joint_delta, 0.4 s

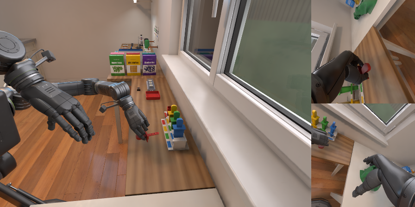R joints 131 12 -82 101 -94 98 -91, 434 46 262, 0 0 -100, 100 0 0, 96, tips 15 -12 123, 21 106 124, 4 106 125, -13 107 122, -28 104 102. L joints 67 66 -48 108 76 -58 -30, 556 299 59, 39 18 -90, -52 85 -5, 9, tips 15 -31 124, 15 -65 125, 6 -44 63, -10 -41 57, -22 -41 51. Torso joints 183. Camera 723 -244 539, -17 86 -49, 98 21 2

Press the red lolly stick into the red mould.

R500500500501500500500500 L579480521356621390602491t501484495i502515496m500500500r500500500l500499499
